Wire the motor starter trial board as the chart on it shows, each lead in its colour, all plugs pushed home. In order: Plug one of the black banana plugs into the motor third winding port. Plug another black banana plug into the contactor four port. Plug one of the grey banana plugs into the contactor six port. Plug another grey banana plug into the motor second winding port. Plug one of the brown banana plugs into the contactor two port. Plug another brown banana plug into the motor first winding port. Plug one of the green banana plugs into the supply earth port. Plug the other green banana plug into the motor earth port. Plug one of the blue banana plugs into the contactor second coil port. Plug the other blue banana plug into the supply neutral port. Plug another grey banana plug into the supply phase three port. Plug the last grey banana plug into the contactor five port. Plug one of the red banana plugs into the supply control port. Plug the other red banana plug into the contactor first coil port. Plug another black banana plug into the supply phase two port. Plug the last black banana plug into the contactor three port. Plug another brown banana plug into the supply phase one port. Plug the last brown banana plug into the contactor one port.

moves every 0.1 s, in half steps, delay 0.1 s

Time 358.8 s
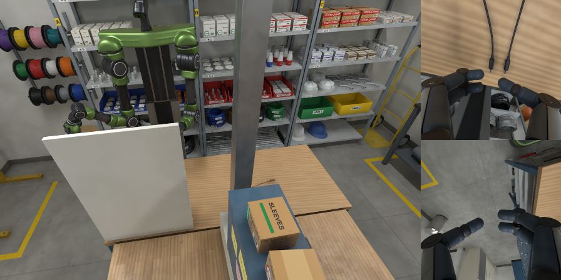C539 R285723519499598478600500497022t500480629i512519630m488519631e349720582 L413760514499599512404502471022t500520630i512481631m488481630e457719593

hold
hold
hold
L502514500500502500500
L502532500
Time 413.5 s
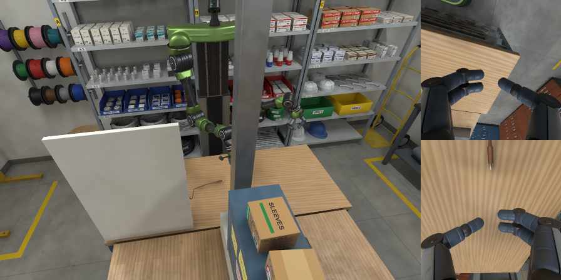C539 R524752491511599505471498596021t500480630i512519630m488519630e464715574 L637740571507597479595500532022t500520630i512481630m488481630e548719619

B500454500
B500464500
B500476500
hold
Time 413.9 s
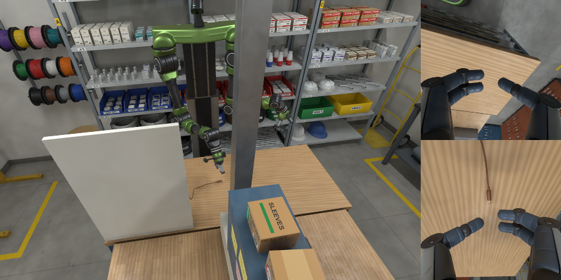C539 R504752488512599506470498596021t500480630i512519630m488519630e444714571 L616740568507597479595500532022t500520630i512481630m488481630e528719616

hold
hold
hold
hold
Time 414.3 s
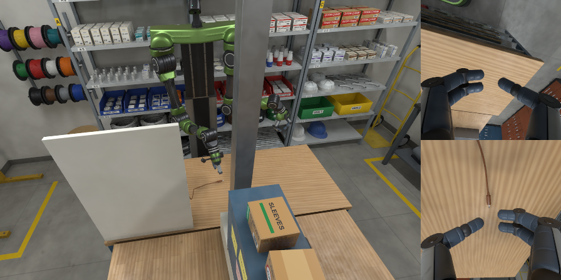C539 R503752488511599505470498596021t500480630i512519630m488519630e442714570 L615741568507597479595500532022t500520630i512481630m488481630e526719615

hold
R492516498
R496532496500502500500
R498546496
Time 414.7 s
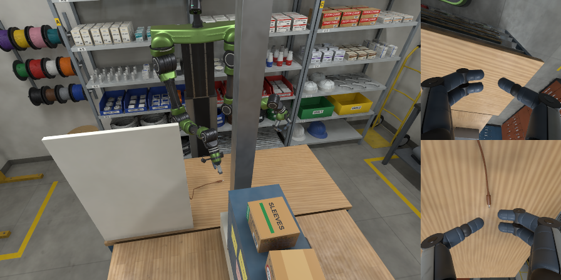C539 R502753487511599505470498596021t500480630i512519630m488519630e441715570 L614740567507597479595500532022t500520630i512481630m488481630e526719616

R498546496
R496534498
R496516500498502498500
hold
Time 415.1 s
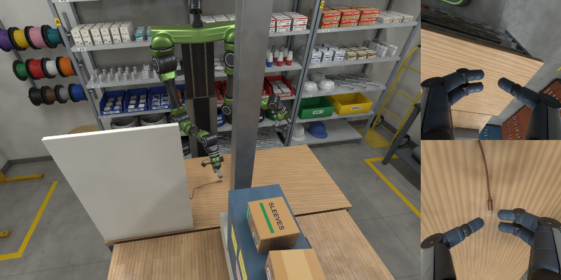C539 R502760486511599506471498596021t500480630i512519630m488519630e441715570 L615741568507597479595500532022t500520630i512481630m488481630e526719616

hold
R498498502500500500500
hold
hold
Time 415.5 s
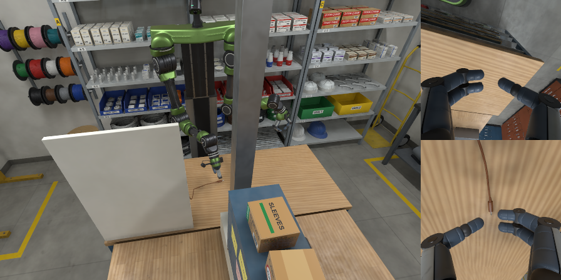C539 R502761486512599505472499596021t500480630i512519630m488519630e441715571 L614741568507597479595500532022t500520630i512481630m488481630e526719616

R500514500500502500500
R500532502
R502554502500504500500
R502568502500504500500
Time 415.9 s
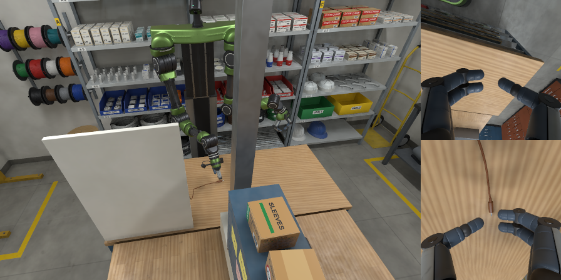C539 R502763486512599505473498596021t500480630i512519630m488519630e441715571 L615741568507597479595500532022t500520630i512481630m488481630e526719616

R502566502500504500500
R502558502
R500544502
R498534502
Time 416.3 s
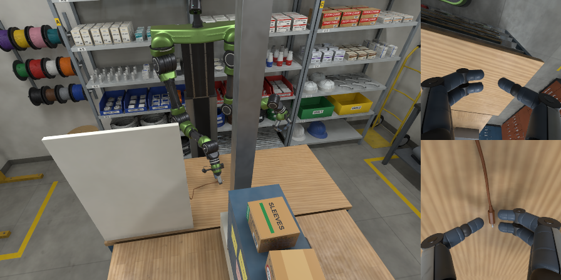C539 R503774486511599505475498597021t500480630i512519630m488519630e441715571 L615741568507597479595500532022t500520630i512481630m488481630e526719616

R498522502
R498514502
R498510502
hold
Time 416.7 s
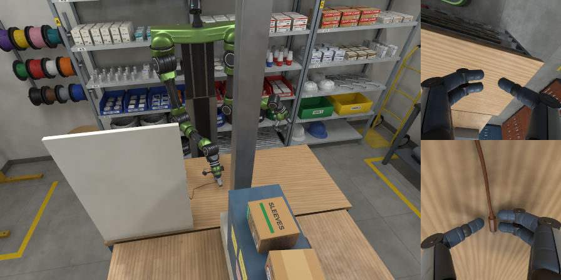C539 R503778486512599505475498597020t500481629i512519630m488519630e441715570 L615741568507597479595500532022t500520630i512481630m488481630e526719616

hold
hold
R496510504t500503501i500496500m500495500
R496512504i500496501
Rt500503501i500496501m500495500
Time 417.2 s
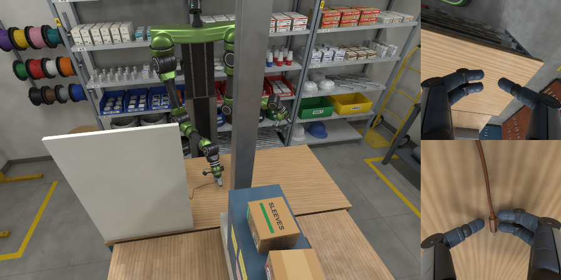C539 R503778486512599504475499597019t500482628i512518630m488518630e442714570 L614741568507597479595500532022t500520630i512481630m488481630e526719616

R496512506502500502500t500503501i500496501m500495500
Rt500503502i500496501m500495500
Rt500503502i500496501m500495500
Rt500498502i500496501m500501500
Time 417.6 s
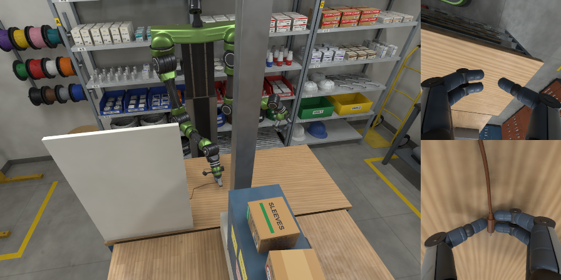C539 R503778486511599504475499597009t500486628i512513630m488512631e442714570 L615741568507597479595500532022t500520630i512481630m488481630e526719616

Rt500500501i500499500m500498499
Rt500505497i500497498m500495496
Rt500509495i500494497m500491495
Rt500510494i500493496m500491495
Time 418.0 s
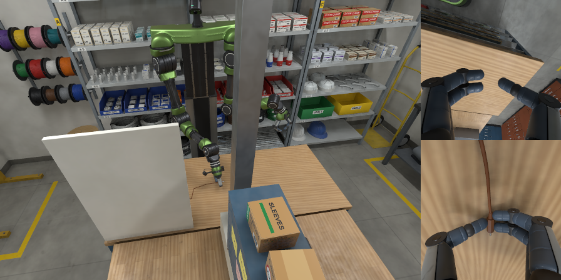C539 R503778486511599504475499597007t500487628i512511629m488511630e442714570 L615741568507597479595500532022t500520630i512481630m488481630e526719616

hold
hold
Ri500494498
hold
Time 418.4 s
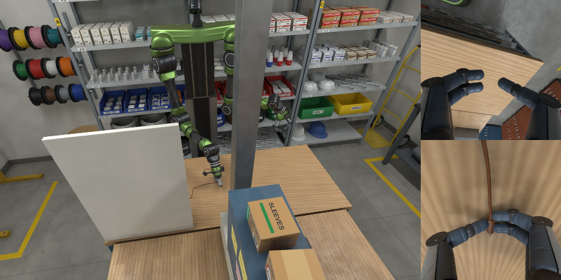C539 R503779486511599504475498597005t500488626i512510628m488510629e442714570 L615741568507597479595500532022t500520630i512481630m488481630e526719616

hold
hold
R496504506
R496498506
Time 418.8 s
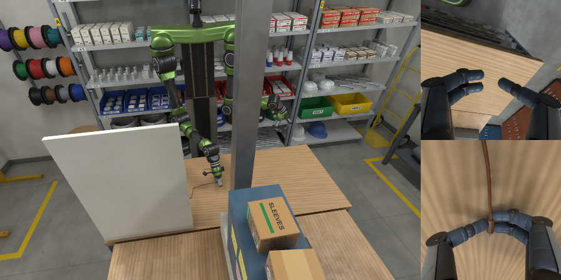C539 R503779486511599505475498597005t500488626i512510628m488510629e442714570 L615741568507597479595500532022t500520630i512481630m488481630e526719616

R496484506
R494464504
R492436502500502500500
R486414504500506504500
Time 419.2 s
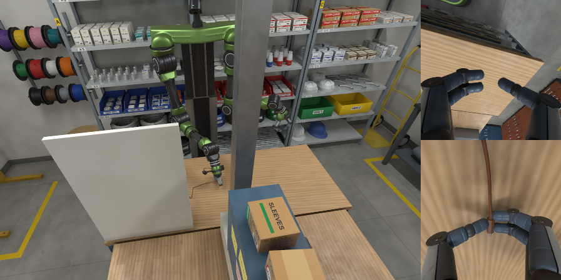C539 R503776486511599505475498597005t500488626i512510629m488510630e442715571 L615741567507597479595500532022t500520630i512481630m488481630e526719616

R472392509498514508500
R460378511498524512500
R448368513496534512500
R440364513496540514500
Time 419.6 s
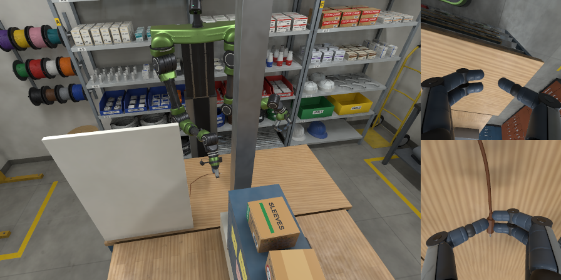C539 R498758487507600503484498599005t500488626i512510629m488510630e441715572 L615741568507597479595500532022t500520630i512481630m488481630e526719616

R430366514496546512500
R422370510494548512500
R410376502494550512500
R402384496492552512500
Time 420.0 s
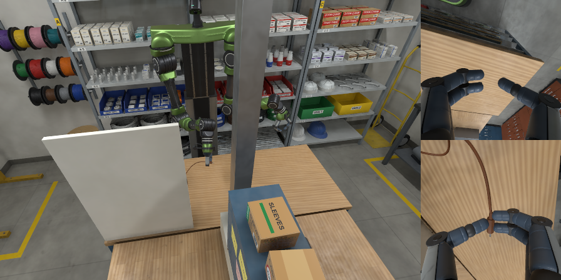C539 R486736489501600499510501600005t500488626i512510629m488510630e441715571 L615741568507597479595500532022t500520630i512481630m488481630e526719616

R394390490494554512500
R390396487494554510500
R381408479492554508500
R375422471492556508500
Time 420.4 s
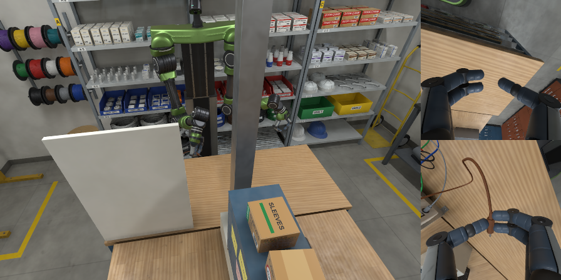C539 R471719487495600496536506593005t500488626i512510629m488510630e442713567 L615741568507597479595500532022t500520630i512481630m488481630e526719616

R369438461490556508500
R365450453488556508500
R367466443488558508500
R370478433488558508500
